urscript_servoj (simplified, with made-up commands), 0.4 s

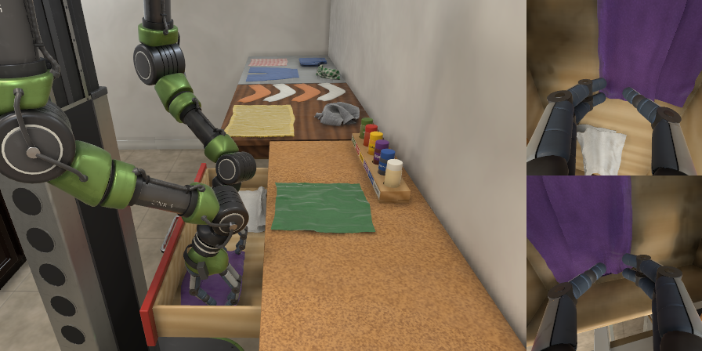R joints -40 -10 70 15 -86 26, 241 -65 744, 18 3 -98, 97 17 19, 22, tips 0 -20 146, 12 20 146, -12 19 146. L joints -31 -19 77 19 -81 34, 209 121 744, 18 3 -98, -97 -17 -19, 23, tips 0 21 146, 12 -19 147, -12 -19 147. Torso joints 815. Base. Camera 480 -663 1369, -20 87 -45, 98 21 -2
right: servoj([-0.7049, -0.1814, 1.2264, 0.2537, -1.4940, 0.4567])
right: rq_move(210)
right: set_thumb([0.000, -0.020, 0.146])
right: set_index([0.012, 0.020, 0.146])
right: set_middle([-0.012, 0.019, 0.146])
left: servoj([-0.5453, -0.3349, 1.3456, 0.3339, -1.4166, 0.5974])
left: rq_move(209)
left: set_thumb([0.000, 0.021, 0.146])
left: set_index([0.012, -0.019, 0.147])
left: set_middle([-0.012, -0.019, 0.147])
set_torso([0.815])
set_base([0.000, 0.000, 0.0000])

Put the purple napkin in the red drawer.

right: servoj([-0.7003, -0.1685, 1.2084, 0.2667, -1.5292, 0.4543])
right: rq_move(209)
right: set_index([0.012, 0.019, 0.146])
left: servoj([-0.5362, -0.3229, 1.3295, 0.3544, -1.4516, 0.5868])
left: rq_move(210)
set_base([0.000, 0.000, -0.0002])
